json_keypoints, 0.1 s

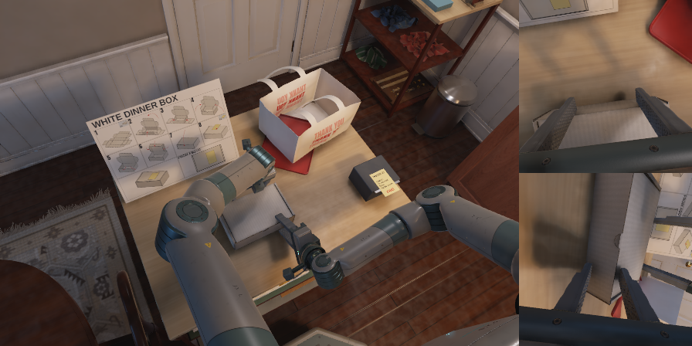R 562 -26 48, 81 0 -58, 58 0 81, 47. L 712 18 58, 20 0 -98, 0 -100 0, 100. Base. Camera 227 273 1106, 43 -26 -86, -46 -89 4
{"right": {"points": [464.2, -26.3, 118.4, 542.3, -26.3, 21.3, 581.1, -26.2, 75.4]}, "left": {"points": [687.2, 18.0, 175.9, 711.7, -41.7, 58.3, 711.7, 78.1, 58.5]}, "base": [0.0, 0.0, 0.000]}

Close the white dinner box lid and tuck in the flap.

{"right": {"points": [457.1, -33.4, 122.6, 536.7, -33.3, 26.9, 574.5, -33.2, 81.4]}, "left": {"points": [690.5, 18.7, 179.3, 711.1, -41.8, 61.3, 717.9, 77.9, 62.1]}, "base": [0.0, 0.1, 0.000]}
